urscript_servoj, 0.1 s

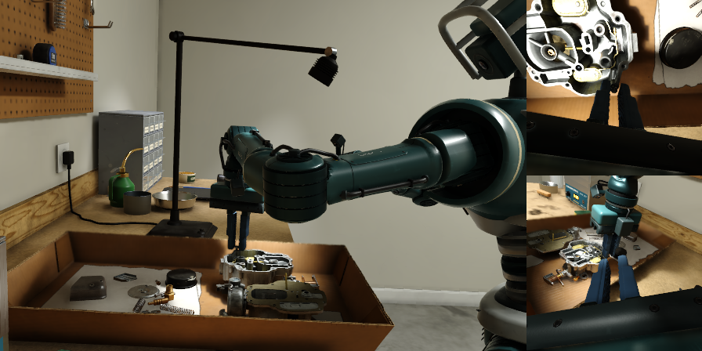R joints 58 14 -68 102 -101 31 -43, 407 193 183, 6 98 -21, 91 3 42, 12. L joints 62 71 -59 108 83 -97 -27, 417 367 81, 0 0 -100, 88 48 0, 12. Torso joints 428. Camera -231 1007 368, 67 -73 -16, -73 -68 6
servoj([1.0062, 0.2489, -1.1854, 1.7783, -1.7652, 0.5403, -0.7568]) # right
rq_move(226) # right
servoj([1.0738, 1.2370, -1.0228, 1.8799, 1.4408, -1.6907, -0.4744]) # left
rq_move(227) # left
set_torso([0.428])

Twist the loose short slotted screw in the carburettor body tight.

servoj([1.0539, 1.2328, -0.9978, 1.8788, 1.4361, -1.6993, 0.0036]) # left
